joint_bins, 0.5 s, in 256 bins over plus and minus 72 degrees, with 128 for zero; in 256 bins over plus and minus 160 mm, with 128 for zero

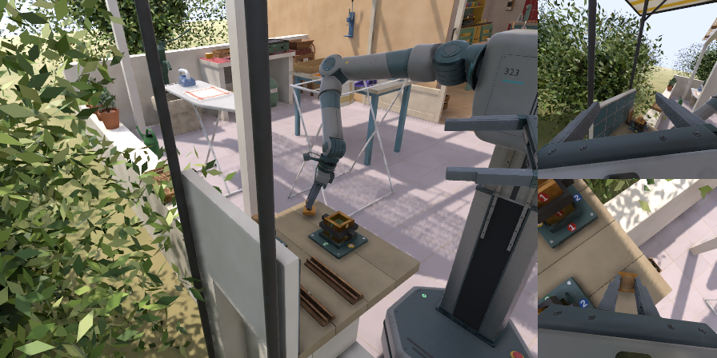R joints 53 81 -103 118 -148 57 -67, 381 -544 841, 22 -24 -94, -74 -67 0, 31. L joints 35 17 -13 134 -118 72 17, 567 19 1322, 50 -86 -12, -81 -51 30, 128. Torso joints 861. Camera 1176 265 1583, -52 -70 -49, -79 61 -4

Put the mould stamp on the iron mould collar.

145 118 135 147 152 171 168 53 128 128 128 128 128 128 128 255 127
